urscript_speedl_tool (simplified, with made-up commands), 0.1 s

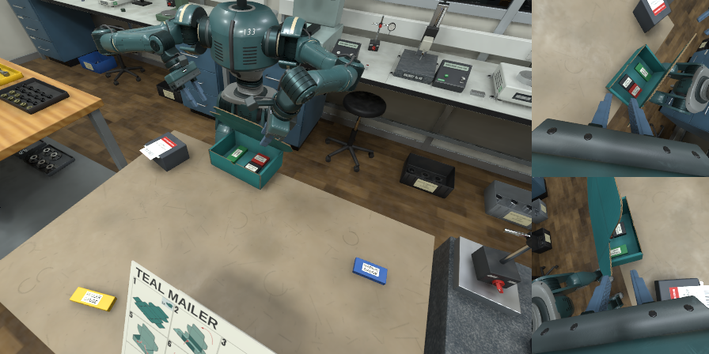R -227 490 818, 47 84 -25, -57 8 -82, 35. L 11 451 571, -32 90 29, 8 -28 96, 30. Base. Camera 719, 2 74 68, 100 -3 0

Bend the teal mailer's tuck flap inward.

right: speedl(in_tool([0.000, 0.000, 0.000, 0.00, 0.00, 0.00]), a=5)
right: rq_move(173)
left: speedl(in_tool([-0.185, 0.107, 0.055, -0.13, 0.24, 1.45]), a=5)
left: rq_move(172)
set_base([0.000, 0.000, 0.00])
